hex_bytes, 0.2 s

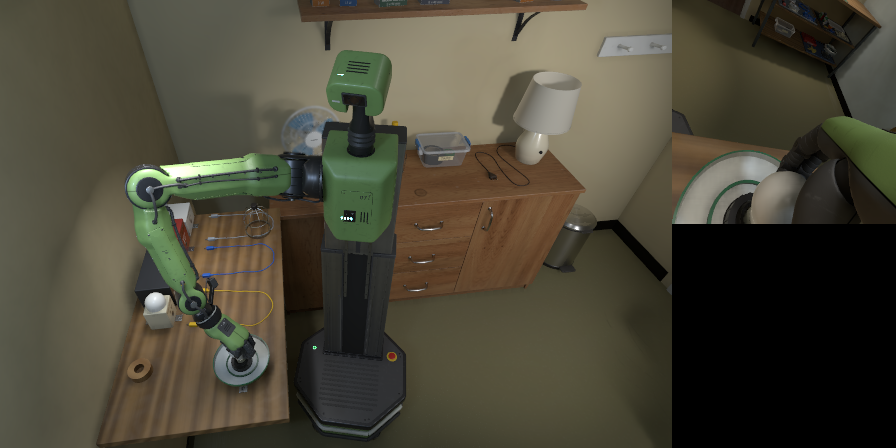R -274 1001 568, -11 99 3, 92 11 -37, 46, tips 14 16 124, 24 77 125, 6 77 125, -10 40 63. Base. Camera 1120, 0 68 73, 100 0 0

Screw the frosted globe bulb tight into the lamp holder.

81180780E7F1895CA2AF780881E8017FF7D67FE8007E17FC8008007DF800800800
